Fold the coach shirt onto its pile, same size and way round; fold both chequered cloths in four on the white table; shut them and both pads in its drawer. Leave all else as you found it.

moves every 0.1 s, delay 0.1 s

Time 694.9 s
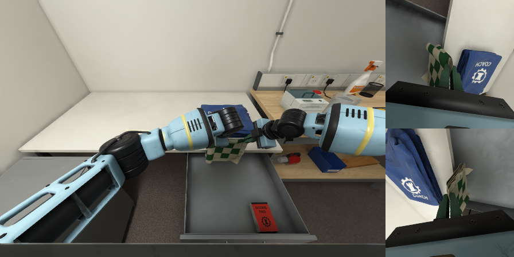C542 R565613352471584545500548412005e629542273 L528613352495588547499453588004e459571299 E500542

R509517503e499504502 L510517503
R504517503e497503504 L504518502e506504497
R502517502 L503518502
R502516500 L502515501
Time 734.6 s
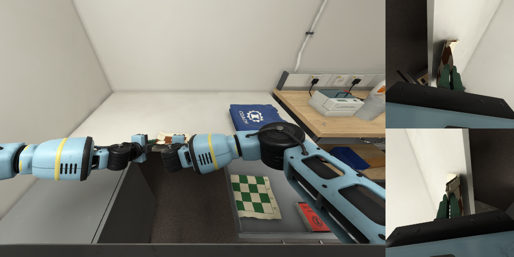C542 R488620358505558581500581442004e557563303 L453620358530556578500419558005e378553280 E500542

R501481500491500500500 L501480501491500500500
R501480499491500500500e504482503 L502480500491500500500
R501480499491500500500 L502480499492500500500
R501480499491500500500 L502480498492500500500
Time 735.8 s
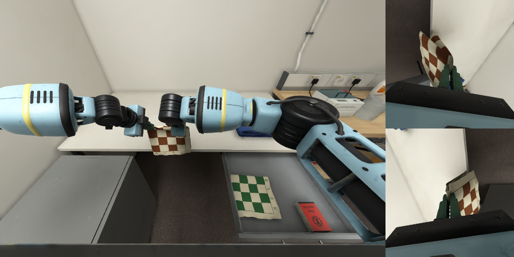C542 R490596356505583556500556417004e561547305 L456596356529579554500443582005e382529280 E500542

R519495494496500500500 L519495494496500500500e511495508
R521498494 L521497493497500500500e513495509
R520496494497500500500 L521497494497500500500e514494509
R518498494 L518498494
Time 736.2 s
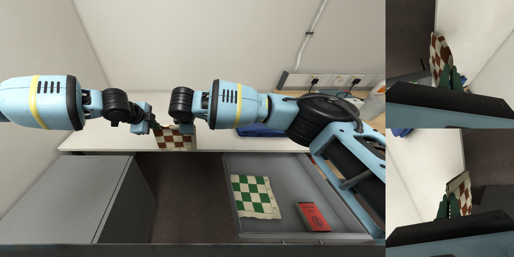C542 R498594354505585553500553415004e568546305 L464594354529582550501448585005e386527283 E500542

R515498495498501500500 L515498495498500500500
R511498496498501500500 L511497496
R508498497498500499500 L508499498499500500500
L504500499
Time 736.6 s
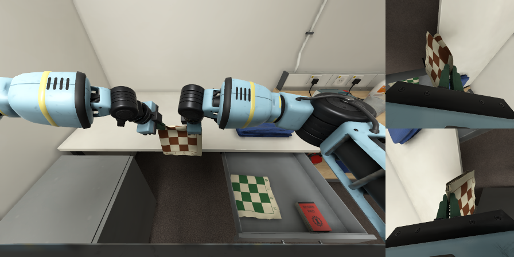C542 R504593352505587550499550413004e575545304 L470593352529583548501450586005e390525286 E500542

R502500500
hold
hold
hold
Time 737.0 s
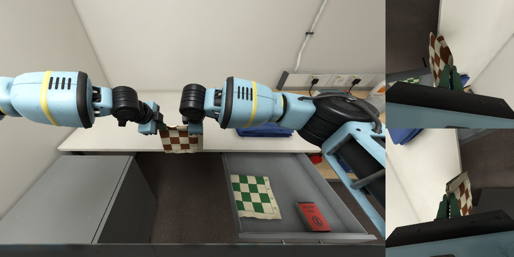C542 R505593352506587550500550413004e576545304 L470593352529583548501450587005e391525286 E500542

hold
hold
hold
hold
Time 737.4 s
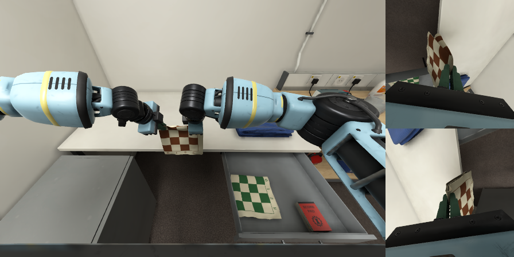C542 R505593352506587550500550413004e576545304 L470593352529583548501450587005e391525286 E500542

hold
hold
hold
hold
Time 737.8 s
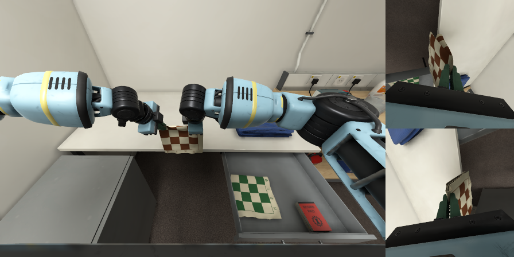C542 R505593352506587550500550413004e575545304 L470593352529583548501450587005e391525286 E500542

hold
hold
hold
hold
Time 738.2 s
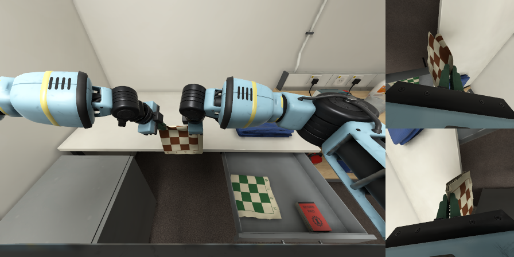C542 R505593352506587550500550413004e575545304 L470593352529583548501450587005e391525286 E500542

hold
hold
hold
hold
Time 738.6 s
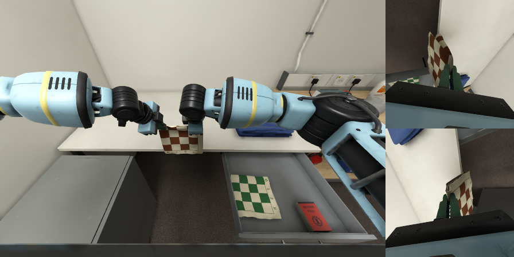C542 R505593352506587550500550413004e575545304 L470593352529583548501450587005e391525286 E500542

hold
hold
hold
B499497500
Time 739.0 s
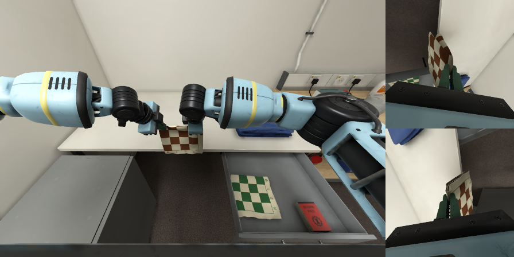C542 R505593352506587550500550413004e575545304 L470593352529583548501450587005e391525286 E500542

B499493500
B498490500
R501500500500500501500 B498488500
R500500500 B498485500
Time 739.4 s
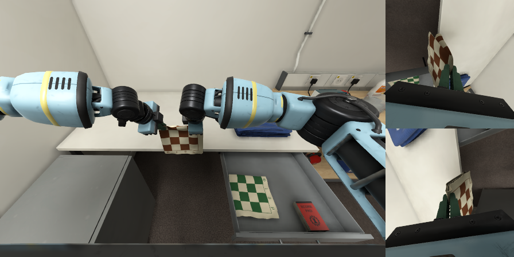C542 R505593352506587550500550413004e575545304 L470593352529583548501450587005e390525286 E500542

B497482500
L501500500 B496480500
B496478500
B496475500
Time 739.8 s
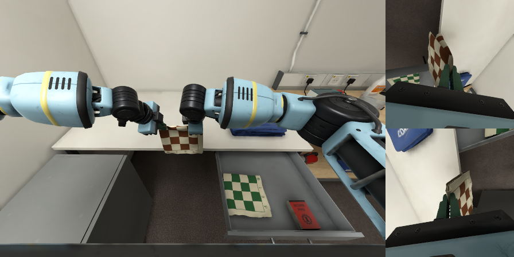C542 R505593352505587550500550413004e575545304 L471593352529583548501450587005e390525287 E500542

B495473500
B495471500
B495469500
B495467500
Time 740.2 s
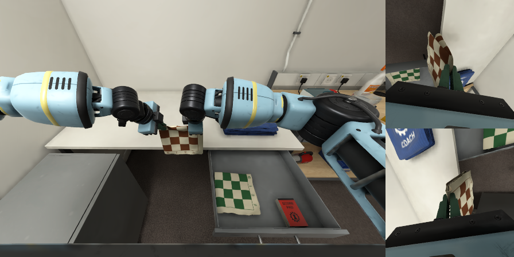C542 R505593352505587550500550413004e576545304 L471593352529583548501450587005e391525287 E500542

B494466500
B493464500
B493463500
B494461500
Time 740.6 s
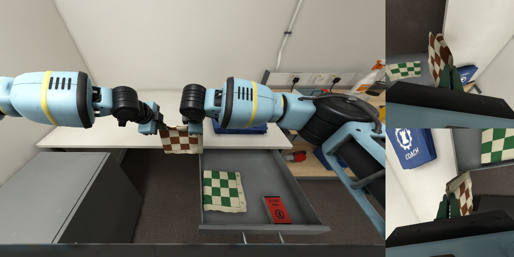C542 R505593352505587550500550413004e574545304 L471593352529583548501450587005e389525287 E500542

B494461500
B493460500
B493460500
B493460500
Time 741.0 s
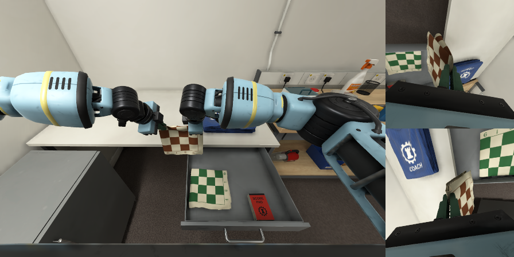C542 R505593352505587550500550413004e574545304 L471593352529583548501450587005e389525287 E500542

B493460500
B493460500
B493461500
B493461500
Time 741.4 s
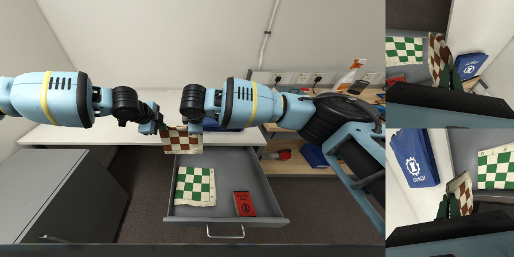C542 R505593352505587550500550413004e575545304 L470593352529583548501450587005e391525286 E500542

B493461500
B494462500
B494463500
B494465500
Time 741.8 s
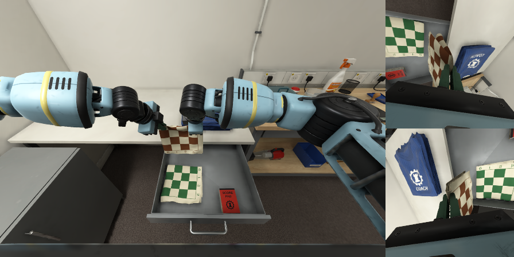C542 R505593352505587550500550413004e573545304 L470593352529583548501450586005e389525287 E500542

B494467500
B495468500
B495470500
B495472500
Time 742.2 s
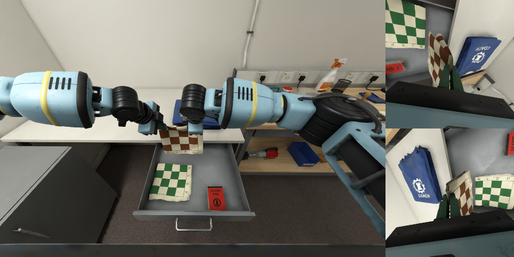C542 R505593352505587550500550413004e576545304 L470593352529583548501450587005e391525287 E500542

B495474500
B496477500
B497479500
B497481500
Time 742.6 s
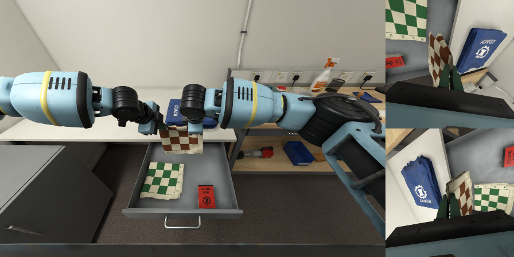C542 R504593352505587550500550413004e574545304 L470593352529583548501450586005e390525287 E500542

B497484500
B497487500
B498490500
B499493500
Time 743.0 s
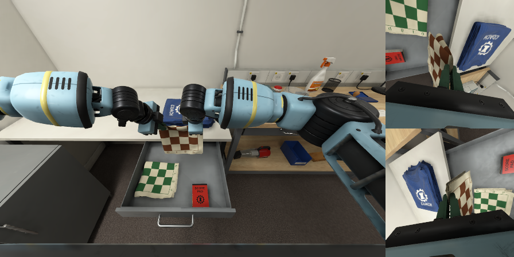C542 R504593352505587550500550413004e575545304 L470593352529583548501450587005e390525287 E500542

B500495500
hold
hold
hold
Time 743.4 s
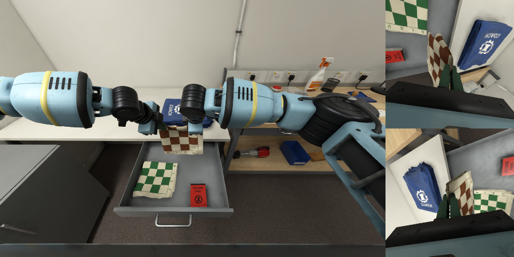C542 R505593352505587550500550413004e575545304 L470593352529583548501450587005e391525286 E500542

hold
hold
hold
hold
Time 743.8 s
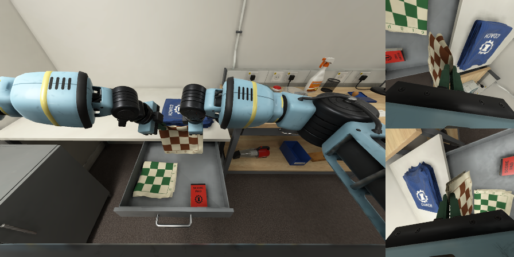C542 R505593352505587550500550413004e576545304 L471593352529583548501450587005e391525286 E500542

hold
L500500500
R503502503 L503502503
R505504506 L505504506
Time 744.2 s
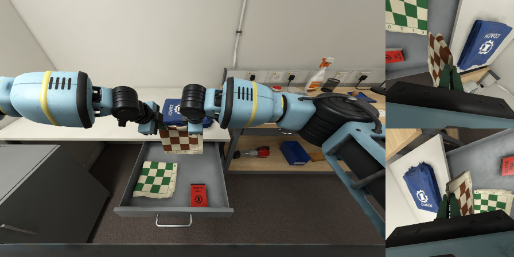C542 R505593352505587550500550413004e576545304 L471593352529583548501450587005e391525287 E500542

R509507510 L508507510
R511508513 L511508513
R514511516499500500500 L514511516499500500500
R516512518 L515512518
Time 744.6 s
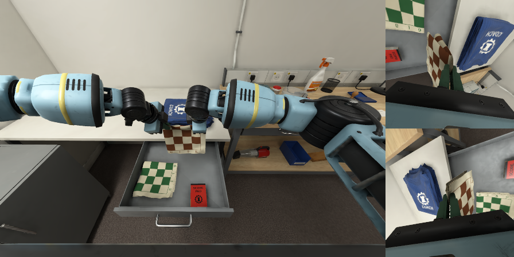C542 R510597358505587549500549413004e579547304 L476597358529583547501450587005e397527291 E500542

R516513519 L516513519
R516512519 L516512519500500499500
R517512519 L516512519
R517513519499500500500 L516513519499499500500
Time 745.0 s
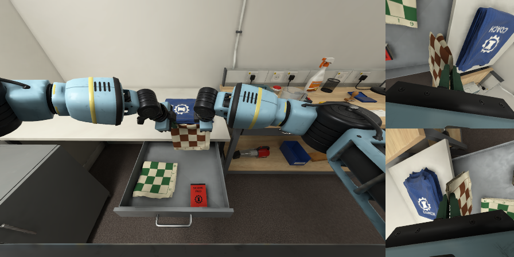C542 R516602365505587549500549413004e581550303 L482602365529583547500451587005e404531296 E500542

R513515516 L514515516e522509510
R510517512 L511517513e518510508
R508518509 L508518510e514512506
R508517509499500500500 L507518508e513513505
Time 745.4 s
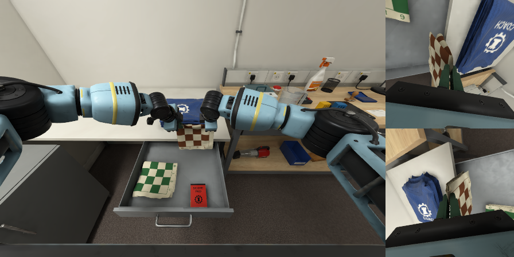C542 R521608371505587548500548412004e582553302 L487608371529584546500452588005e413536300 E500542

R508518508 L507519508499500500500e513514505
R507520508 L508519508e513515505
R506519507 L507519507e512514504
R504516505 L505516505e510511502
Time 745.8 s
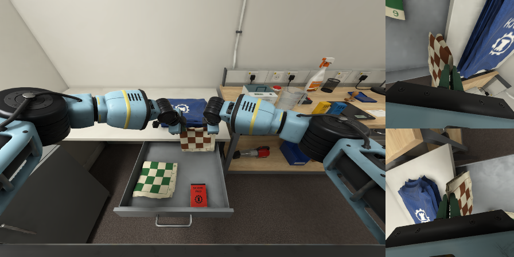C542 R525617375506588547500547412004e582558302 L491617375529584545500453588005e420543302 E500542

R502516502499500500500 L502516502e506511501
R501515500 L501516500e504509501
R500514496500500500500 L499514497
R500510494 L500510493
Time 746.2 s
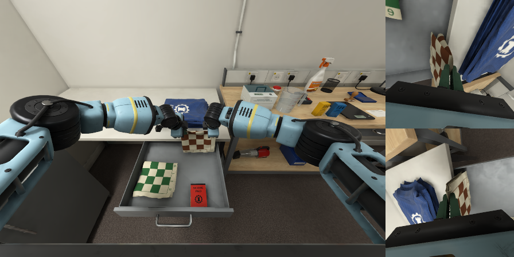C542 R526624375506588547500547412004e581561302 L492624375529584545500453588005e422547303 E500542

R500507491 L500507490
R500507488501500500500 L500507488
R500507488 L500507488501500500500
R501507488 L500507488
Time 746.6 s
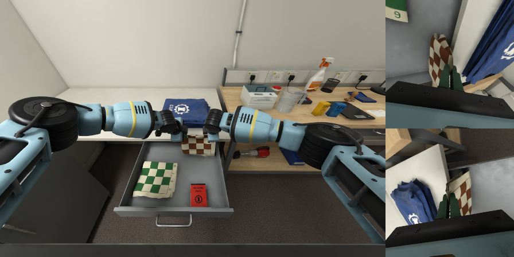C542 R526627371506587548500548412004e583563301 L492627371529584546500452588005e420547303 E500542

R501508488501500500500 L500508488
R500509487e507502498 L500509487501500500500
R500510486501500500500e507502498 L500510486502500500500
R500510486501500500500e507504497 L500510485
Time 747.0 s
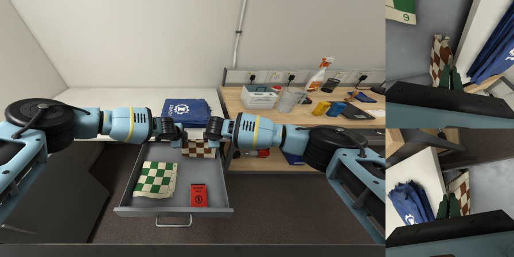C542 R526630366506587550500550413004e586564300 L492630366529583548500450587005e418548302 E500542

R500510485502500500500e506506496 L500510485501500500500
R500510486e506506496 L500510486502500500500
R500509488501500500500e505505497 L500509488
R500508490501500500500 L500508489501500500500
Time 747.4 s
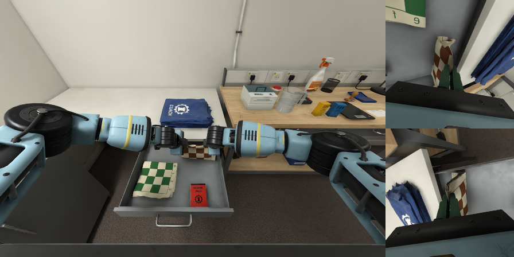C542 R526635359506585552500552415004e589567298 L491635359529582550500448585005e415552301 E500542

R500505492 L500505492
R500504494 L501504494
R500502497500500500500
hold
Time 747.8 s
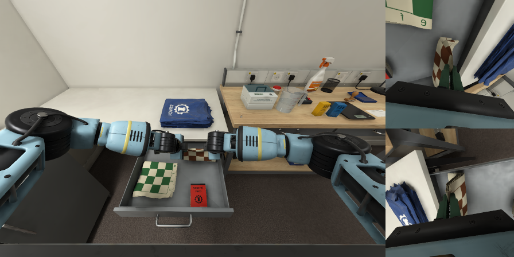C542 R526637356505585553500553415004e590568298 L492637356529581551500447585005e414553301 E500542

hold
R500500500
hold
R501500500
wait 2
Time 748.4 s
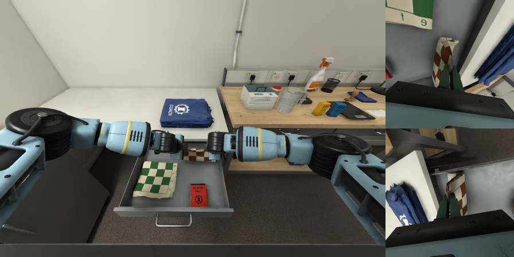C542 R526637356506585553500553415004e590568298 L492637357529581550500447585005e414553301 E500542

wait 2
R500502498 L500502498
R500504496501500500500 L500504496501500500500
R500506494 L500506494e499503499
R500507492501500500500 L500507492501500500500e499504499
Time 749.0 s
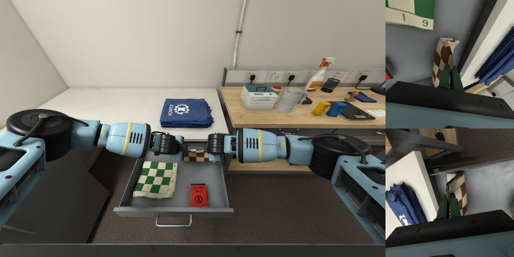C542 R526638355505584554500554416004e591569298 L492638355529581551500447585005e414554301 E500542

R500509491 L501509490501501500500
R500512489501500500500 L500513489501500500500
R500511488 L500512489501500500500
R500512488501500501500 L500511488501500500500
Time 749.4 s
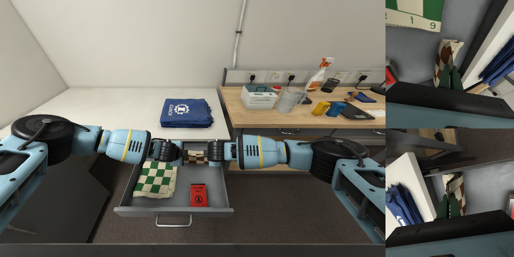C542 R526642351505583555500555416004e591572297 L492642351529580552500445584005e413557300 E500542

R500512488502500501500 L500511488502500500500
R500512488 L500512487
R500512488501500500500 L500512488502500500500
R500512489501500500500 L500512489
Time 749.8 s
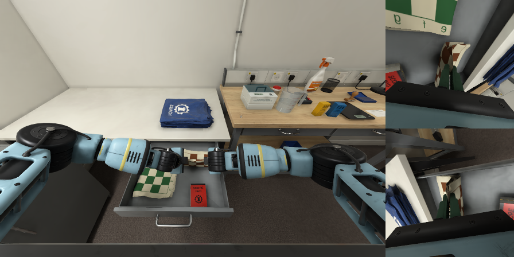C542 R526648346505582557500557418004e593576294 L492648346529579555500443582005e411564299 E500542

R500511489 L500512489501500500500
R500511490501500500500 L500511490501500500500
R500511491502500500500 L500512490
R500512491 L500512490501500500500
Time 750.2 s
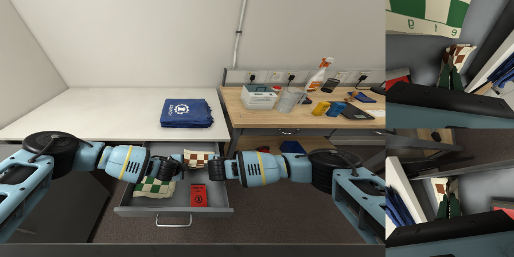C542 R526652342505581558500558419004e593579293 L492652342529578556500442581005e411568298 E500542

R500511490501500500500e498505499 L500511490e500509498
R500511490 L500511491501500500500e501508498
R499511491501500500500 L500511491501500500500e501509497
R499512491501500500500 L500512491501500500500
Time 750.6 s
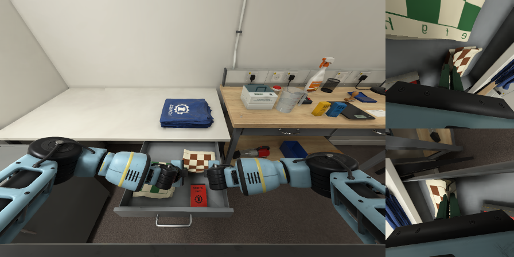C542 R526658337505580559500560420004e592582292 L492658337529577557500440580005e411574296 E500542

R500510492 L500511491501500500500
R500509492 L500510492
R500508494 L500508494
R500508495 L500507495
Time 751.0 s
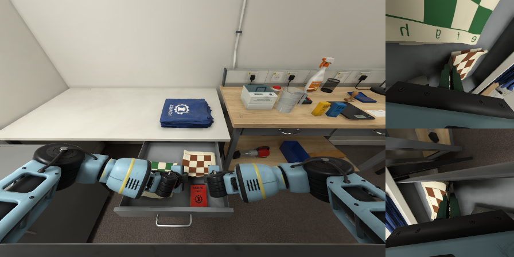C542 R526661334505580560500560420004e592585291 L492662334529576558500440580005e411577295 E500542

R500505497 L500505497
R500503498 L500503498
R500502499 L500502499
L500501499
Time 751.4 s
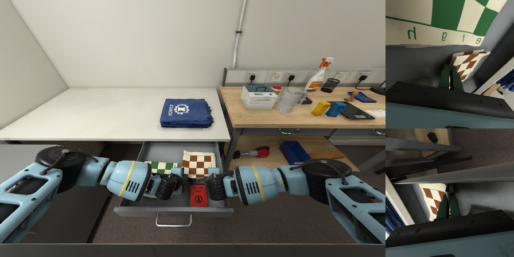C542 R526663333505580560500560420004e592586290 L492663333529576558500440580005e411579294 E500542

hold
hold
R500500499500500500509 L500500500500500500508
R500499499500500500510 L500499500500500500510
R500499499500500500505 L500499500499500500504
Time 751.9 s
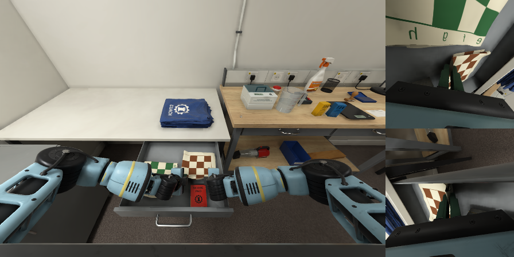C542 R526663333505580560500560420014e592586290 L492664333529576558500440580015e411579294 E500542

R500498500499500500503 L500498500499500500503
R500498500 L500498499498500500500
R500498500499500500509 L499498499498500500509
R500498499498500500500 L499498499
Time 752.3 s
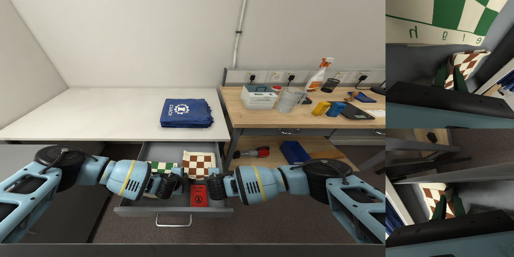C542 R526663332505580559500559419024e592586290 L492663333529577556500441581024e411578294 E500542

R500497498497500500500 L500497498498501500500
R500497494495500500500 L501497495494501500500
R501497491491500500500 L500496492491500500500
R501497489489500500500 L500496489489500500500
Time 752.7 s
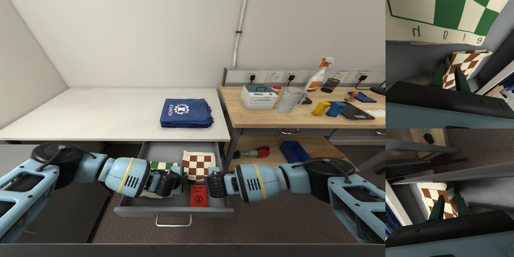C542 R526662331505584554500554416026e593585291 L492662331530581551501446584025e410576295 E500542

R500496489489500500500 L500496489489500500500
R501494489489500499500 L500494489489500500500e503482507
R502491490489500499500 L499491490489500500500
R503489490490500500500 L498489491490500500500
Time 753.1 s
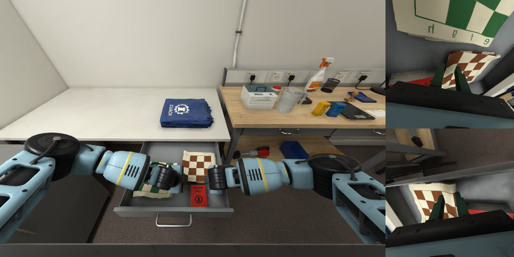C542 R526659326505592540500540408026e594582291 L492659326530588538500460592025e411569297 E500542

R504488490490500500500 L497488490490500500500
R505483493492500500500e507486503 L495483493492500500500
R507480496495500500500e509484502 L492479496495500500500
R510477498497500500500 L491477498497500500500
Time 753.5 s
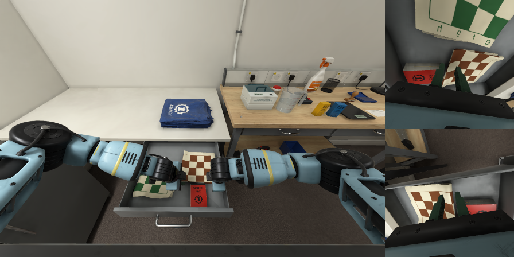C542 R528653322505596528500528404026e596577292 L490653323530592527500472596025e409561299 E500542

R511476498498500500503 L490476498498500500500
R513475498498500500500 L489476497
R515475498498500500508 L486477496500500501503
R519475498 L483478493502499502500
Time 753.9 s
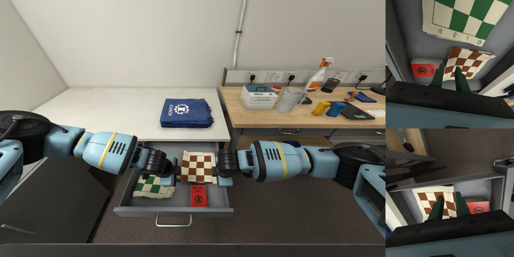C542 R533642322505597525500525403036e602571292 L485643322530592524500474597025e404553297 E500542

R523475498500500501507 L481479491503499503505e483483492
R524475497 L480479490504499503500e482483490
R524474497500500502508 L480479490504499502507e481485488
R524474497 L480480490504499502500
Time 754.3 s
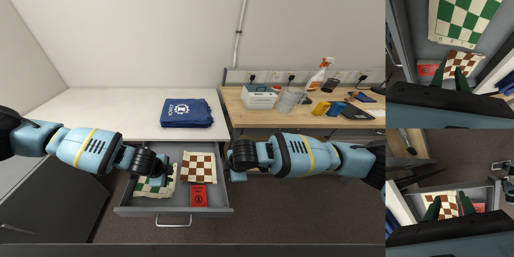C542 R542631321503597525500525403051e612564287 L477633318526592529500469595029e396546294 E500542

R524476497499499501505 L480481489504499503500
R521478498499499501500 L482482491503500503500
R518481499500500501503 L485485493503500502500
R514486498500500501500 L489489495
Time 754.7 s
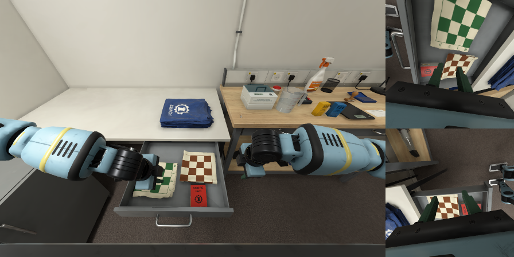C542 R552621320501597525500525403060e622558280 L468625314522591535501464593032e388540288 E500542

R509490499 L492492496502499501500
R505495500 L496495498
L499499499
R500500500
